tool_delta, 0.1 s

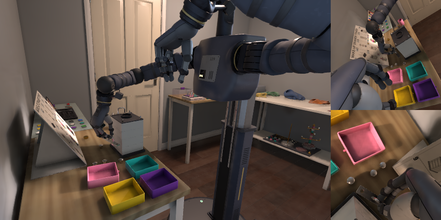R -238 326 755, 31 89 34, -58 46 -67, 1, tips 15 38 124, 24 54 125, 6 54 125, -10 41 57, -22 41 52. L 27 40 487, 0 100 0, 71 0 -71, 26, tips 15 -26 124, 24 -67 125, 6 -67 125, -10 -40 66, -21 -39 60. Base. Camera 437, 1 26 97, 100 -3 0

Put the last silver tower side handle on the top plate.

R510492478500491483499t502517494i498492497m500492496r500501500l500501499 L500500500t500500500i500500500m500499500r500500500l500500500 B500500500
